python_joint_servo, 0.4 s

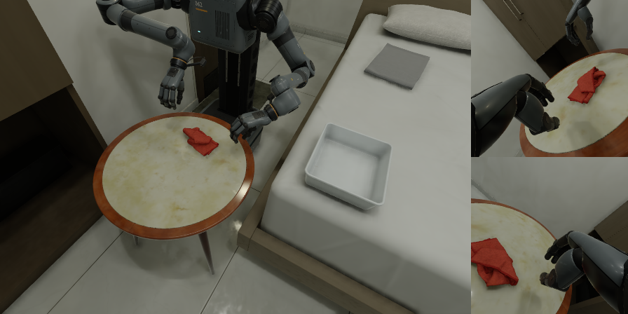R joints 76 45 -74 121 -146 83 -92, 473 35 699, 21 3 -98, 97 14 21, 29, tips 17 25 123, 26 69 124, 6 72 124, -15 72 121. L joints -21 38 19 127 83 -60 -40, 459 326 653, 31 -27 -91, -70 59 -41, 33, tips 16 -22 123, 26 -71 125, 6 -72 125, -15 -72 121. Torso joints 401. Camera 1032 609 1285, -57 -29 -77, -49 87 3
right.servo_j([1.326, 0.782, -1.298, 2.119, -2.542, 1.447, -1.608])
right.gripper.move(0.029)
right.move_thumb(0.017, 0.025, 0.123)
right.move_index(0.026, 0.069, 0.124)
right.move_middle(0.006, 0.072, 0.124)
right.move_ring(-0.015, 0.072, 0.121)
left.servo_j([-0.368, 0.658, 0.335, 2.211, 1.440, -1.044, -0.701])
left.gripper.move(0.033)
left.move_thumb(0.016, -0.022, 0.123)
left.move_index(0.026, -0.071, 0.125)
left.move_middle(0.006, -0.072, 0.125)
left.move_ring(-0.015, -0.072, 0.121)
torso.move(0.401)

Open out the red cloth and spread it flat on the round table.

right.servo_j([1.261, 0.725, -1.400, 2.155, -2.728, 1.452, -1.523])
right.gripper.move(0.033)
right.move_thumb(0.017, 0.022, 0.123)
right.move_index(0.025, 0.072, 0.125)
right.move_middle(0.006, 0.071, 0.125)
left.servo_j([-0.367, 0.660, 0.343, 2.195, 1.454, -1.050, -0.716])
left.gripper.move(0.034)
torso.move(0.402)
